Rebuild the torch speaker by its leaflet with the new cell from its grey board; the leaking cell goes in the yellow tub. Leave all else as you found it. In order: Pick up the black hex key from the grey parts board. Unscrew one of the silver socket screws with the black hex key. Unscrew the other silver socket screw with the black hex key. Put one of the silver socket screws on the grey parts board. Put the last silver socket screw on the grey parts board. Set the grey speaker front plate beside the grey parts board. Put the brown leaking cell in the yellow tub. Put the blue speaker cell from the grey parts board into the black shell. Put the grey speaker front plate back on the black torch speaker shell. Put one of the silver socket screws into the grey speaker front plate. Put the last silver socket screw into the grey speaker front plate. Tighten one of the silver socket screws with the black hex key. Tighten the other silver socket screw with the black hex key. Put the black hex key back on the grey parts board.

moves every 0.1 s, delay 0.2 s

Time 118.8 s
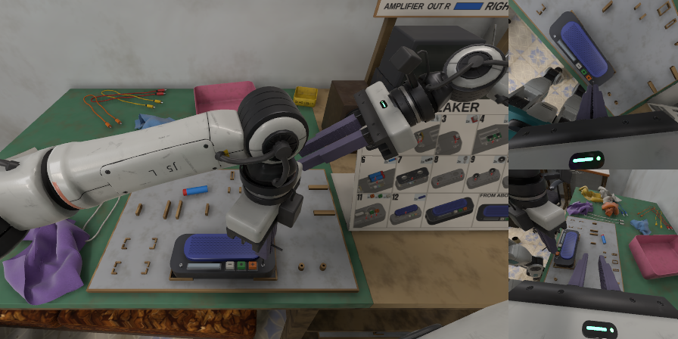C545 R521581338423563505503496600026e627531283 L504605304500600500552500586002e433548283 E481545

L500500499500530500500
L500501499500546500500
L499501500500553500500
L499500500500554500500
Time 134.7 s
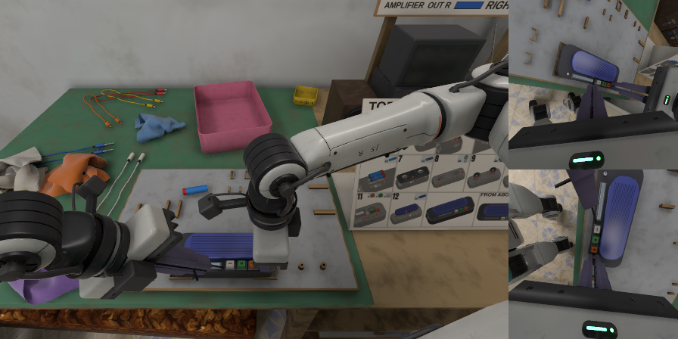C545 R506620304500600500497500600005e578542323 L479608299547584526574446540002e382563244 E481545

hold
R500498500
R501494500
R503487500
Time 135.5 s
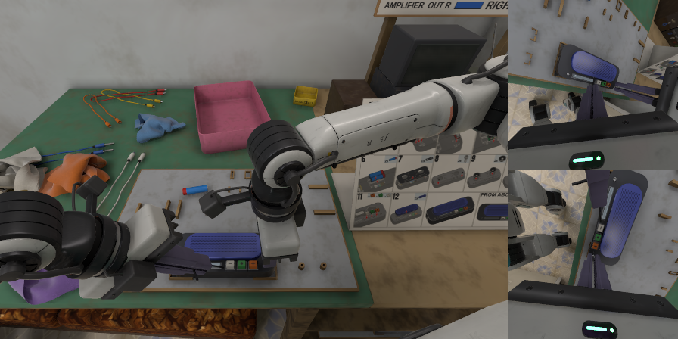C545 R508614304500600500488500599005e580539322 L479608299548584526574446540002e382563244 E481545

R550501503500505499500e552498471 L478481510500514497500e496490496
R544511503500505499500e545504470 L469488513500517494500e490496486
R535519503500504499500 L463496516501517493500
R521522502 L461501517502517493500
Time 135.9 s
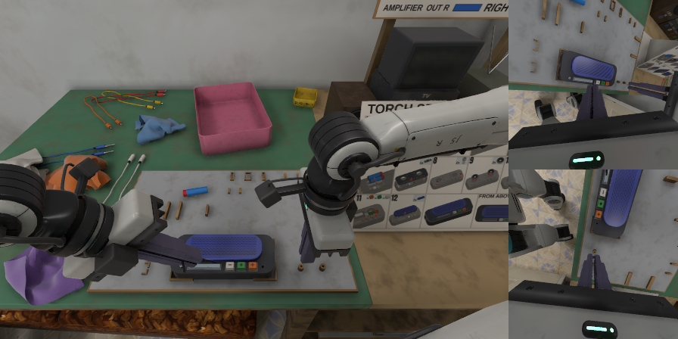C545 R525614306500600500494500600005e602538312 L475605300550584520577446533002e380560243 E481545

R507521501500501500500 L463505516502517494500
R500513500 L469513514503514495500
L477519510503511495500
L488519504
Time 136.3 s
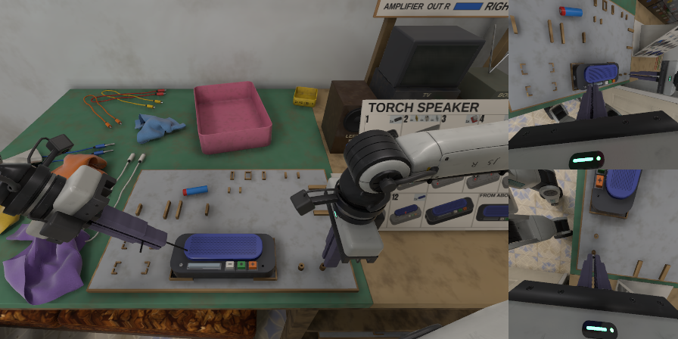C545 R537622307500600500499500600005e611541305 L457603308563577505577437510002e378560239 E481545

L496514502
L500509500500500501500
L500505500
hold
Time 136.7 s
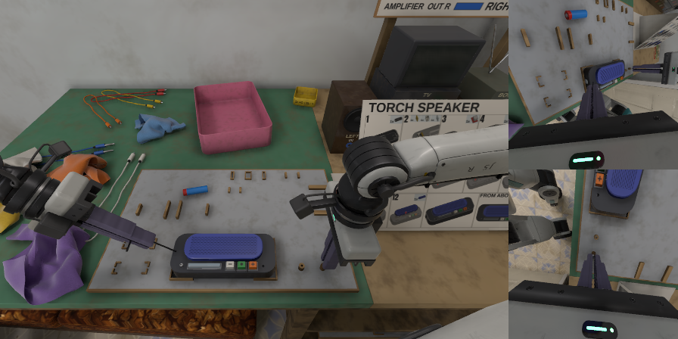C545 R537623307500600500499500600005e611542305 L451610310567574501574433501002e380564239 E481545

hold
hold
R500502501
R501503501
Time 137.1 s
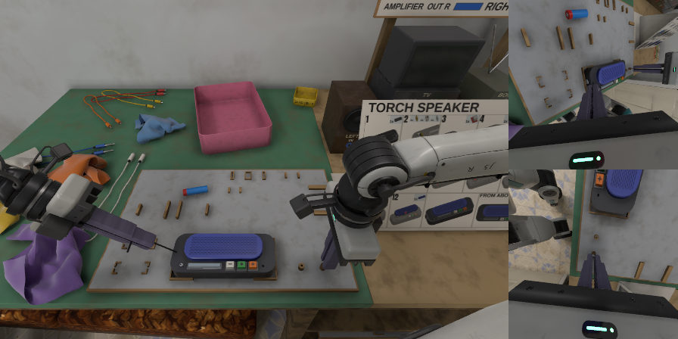C545 R537623307500600500500500600005e611542305 L451611311568573501573432501002e380564239 E481545

R501504501
R500505500
hold
hold
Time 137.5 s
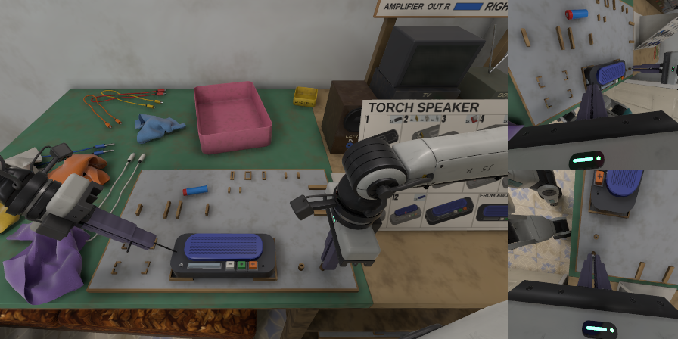C545 R537624307500600500499500600005e611542305 L451611311568573501573432501002e380564239 E481545

hold
R500503501
R500505500500500500514
R500504500500500500509
hold
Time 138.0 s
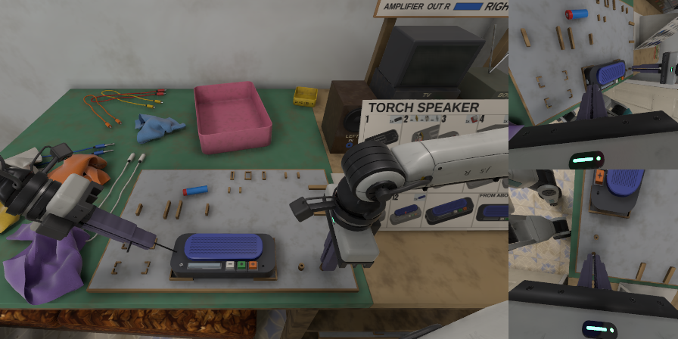C545 R537625307500600500500500600005e611542305 L451611311568573501573432501002e380564239 E481545

hold
hold
hold
hold
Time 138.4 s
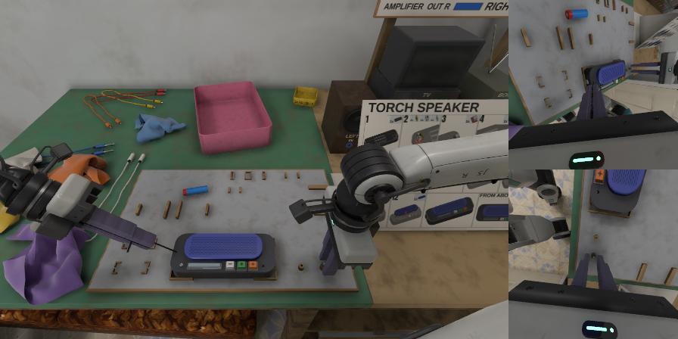C545 R537626307500600500499500600019e611543305 L451611311568573501573432501002e380564239 E481545

hold
R500491500
R498481500
R489473500500499500500
R478471499500498500500
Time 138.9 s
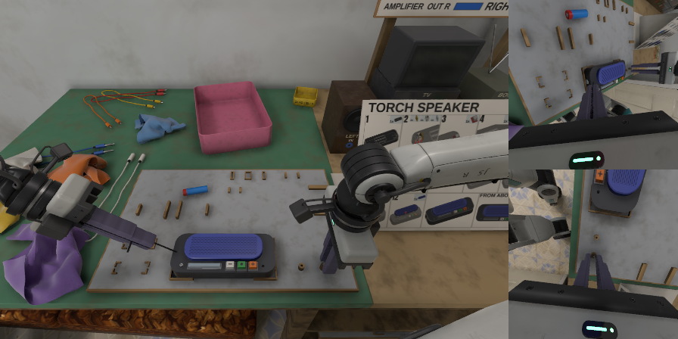C545 R537625307500600500499500600014e611542305 L451611310568573501573432501002e380564239 E481545

R464481499500497499500e464490528 Le500499500
R454493499499497499500e451494533
R450499499499496500500e446499529
R450501498500496501500e447501523
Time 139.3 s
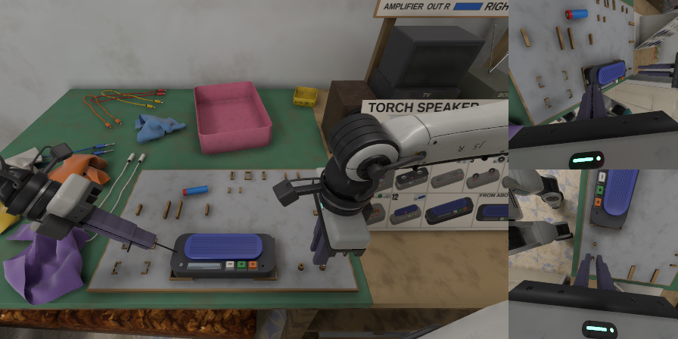C545 R528614306500600500497500600014e602539312 L451611311568574501574432501002e380564239 E481545

R450501498500497501500
R449500498500497501500
R449500498500496501500
R450500498501496501500
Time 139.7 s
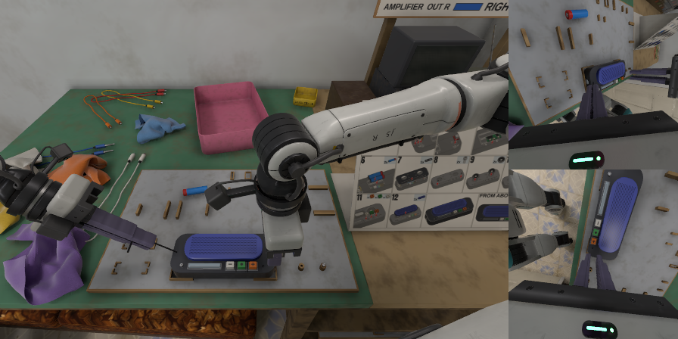C545 R506614306501600499492501600014e579538322 L451611311568573501573432501002e380564239 E481545

R450500499501497501500
R450500499500497501500
R450501499500497501500
R453501499500497501500
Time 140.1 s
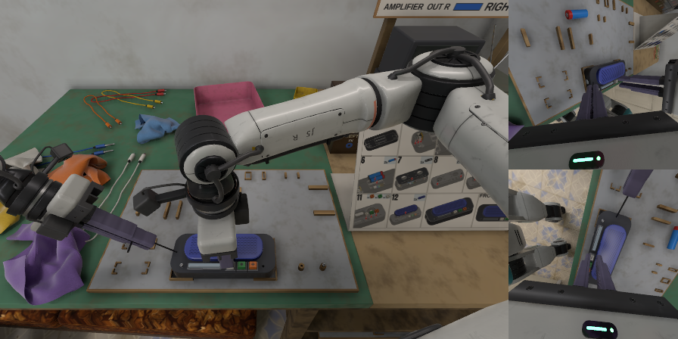C545 R484614304501600500486500599014e556540325 L451611311568573501573432501002e380564239 E481545

R465505499
R478508500501499501500
R490507502
hold
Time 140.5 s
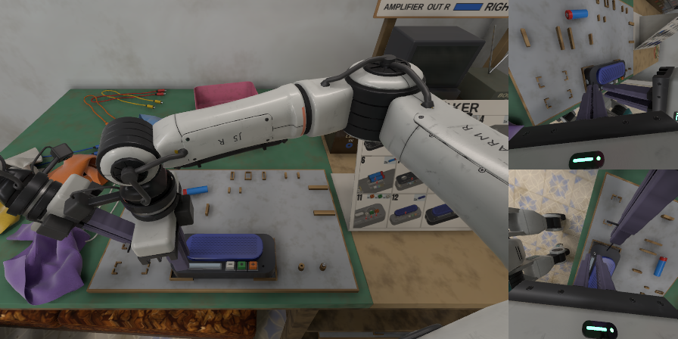C545 R465615303501600499483501598014e537541322 L451611311568573501573432501002e380564239 E481545

hold
hold
hold
R500503500
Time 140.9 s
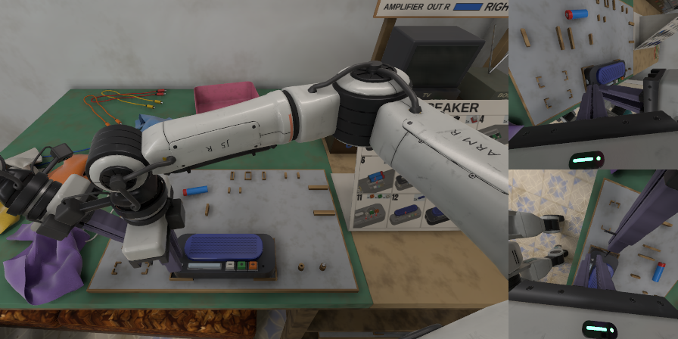C545 R463617304501600500482500598014e535542321 L451611311568573501573432501002e380564239 E481545

R500507500
R500510500
R501510500
R501508500
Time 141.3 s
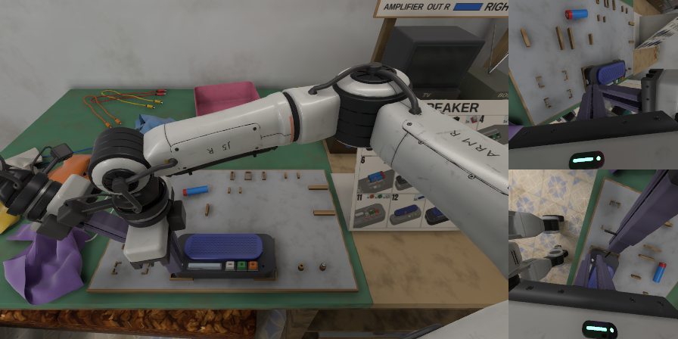C545 R463618304500600500482500598014e535543321 L451611311568573501573432501002e380564239 E481545

R500504500
hold
R499501500500500500486
hold
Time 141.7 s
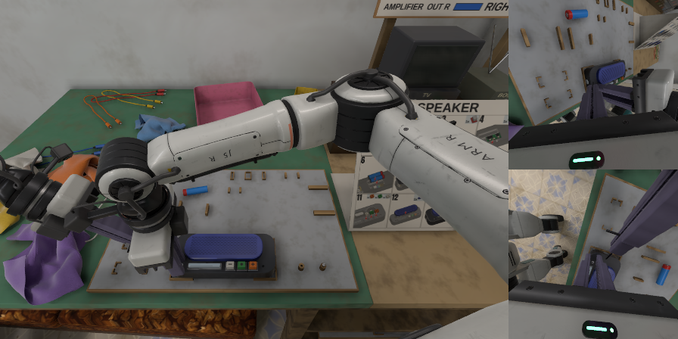C545 R463621304501600500482500598014e535544321 L451611311568573501573432501002e380564239 E481545

hold
hold
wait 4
R500499500500492500500
R501498499500484500500
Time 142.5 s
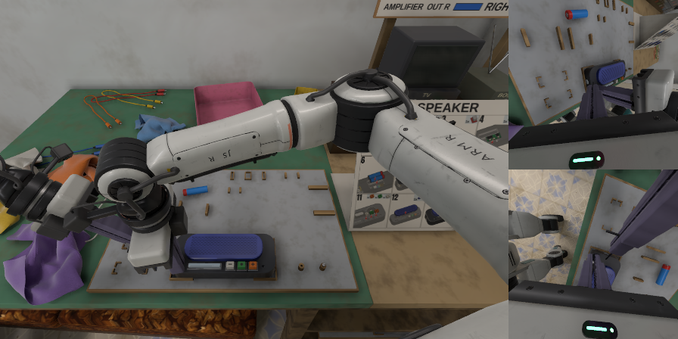C545 R463621304501600500482500598005e535544321 L451611311568573501573432501002e380564239 E481545

R501498499500480500500
R500498499499482500500
R500499500499489500500
R500500501500496500500
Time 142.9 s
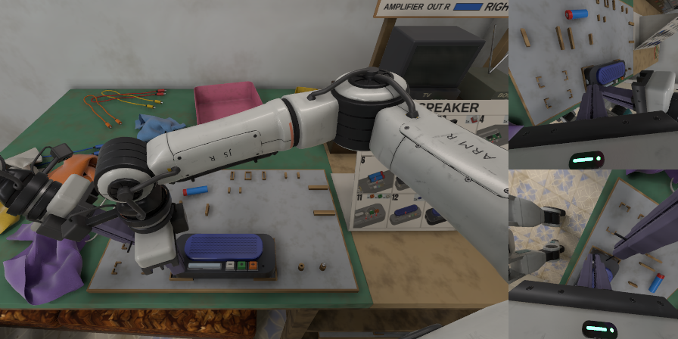C545 R463620303501600500463500593005e535544321 L451611311568573501573432501002e380564239 E481545

hold
R500500500
hold
R500497500
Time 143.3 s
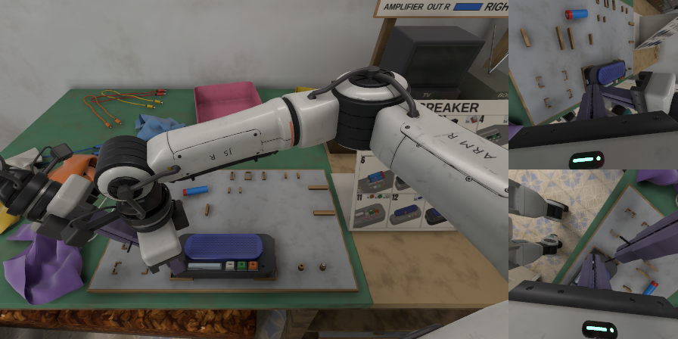C545 R463620303501600500454500589005e535544321 L451611311568573501573432501002e380564239 E481545

R501494500
R505486500500501500500
R513480501500503500500
R530485503500506500500 L500501500
R546494503499510499500 L499496499500500502500
